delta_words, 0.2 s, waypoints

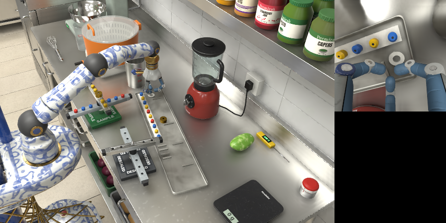R -57 1062 1388, 0 100 0, 52 0 85, 18, tips 0 -18 132, 14 8 132, -14 8 132. Base. Camera 1107, 1 65 76, 100 -2 0

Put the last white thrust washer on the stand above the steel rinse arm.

R right 2 down 5 open 2t500500501i501501501m499501501 B500500500
